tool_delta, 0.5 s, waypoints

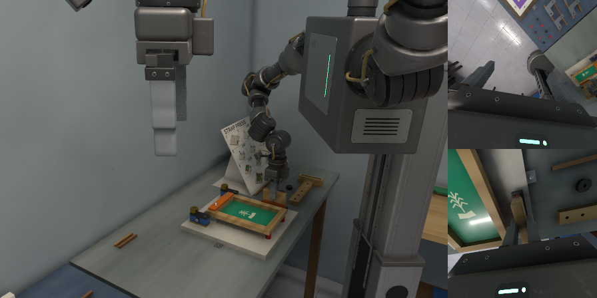R 199 625 1174, 0 100 0, 50 0 87, 17. L -55 116 378, 0 100 0, -2 0 100, 110. Base. Camera 703, 1 36 93, 100 -2 0

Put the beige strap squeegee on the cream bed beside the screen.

R500500504500500501519 L500500500 B500500500
